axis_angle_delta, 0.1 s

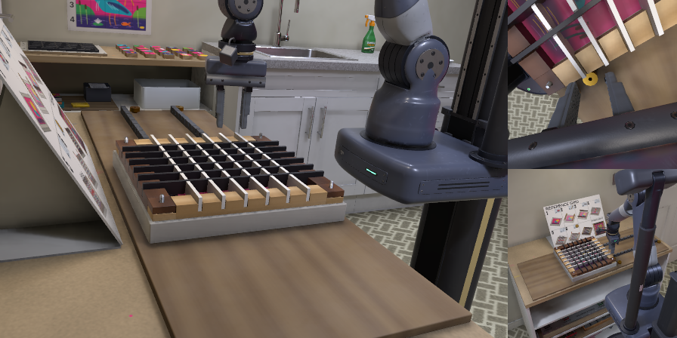R 441 -21 92, -1 0 -100, 98 -19 -1, 35. Base. Camera 740 858 329, -35 -87 -34, -94 34 9

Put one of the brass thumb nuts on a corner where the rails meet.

position: -1.0 -1.2 -0.9; rotation: 0.00 0.00 1.00 12.5
base: 0.0 0.0 0.0
